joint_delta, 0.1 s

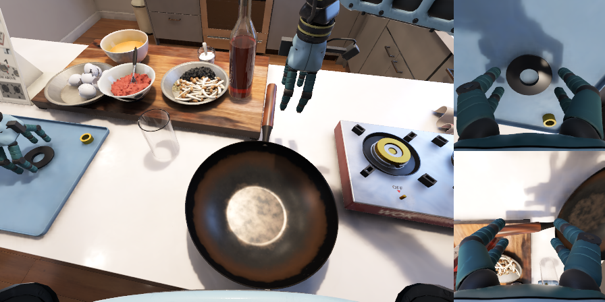R joints 116 34 -109 86 -69 87 59, 523 -154 198, 1 1 -100, -98 19 -1, 74, tips 19 -45 131, 19 45 131, -19 45 131, -19 -45 131. L joints 70 76 -77 70 -93 82 2, 459 556 32, 0 0 -100, 99 14 0, 88, tips 19 52 131, 19 -52 131, -19 -52 131, -19 52 131. Torso joints 750. Base. Head 0 55. Camera 126 2 524, 57 0 -82, 0 -100 0

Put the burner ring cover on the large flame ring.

R500500500500500500500499t500500500i500500500m500500500r500499500 L485494495491503479497499i500500500m500500500r500500500 B500500500
